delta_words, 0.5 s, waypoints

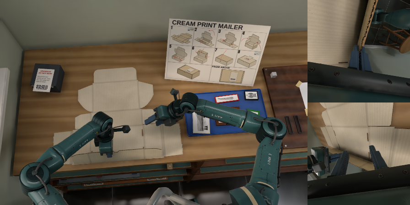R -3 1186 411, -64 77 -10, 75 64 14, 50. L -183 1240 293, 2 94 -34, 8 -34 -94, 3. Base. Camera 1298, 0 92 39, 100 0 0

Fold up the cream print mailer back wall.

R right 40 up 12 away 56 tipnear 9 ccw 6 tipleft 26 L left 3 down 23 away 12 tipnear 24 ccw 1 tipright 1 close 3 B499500500
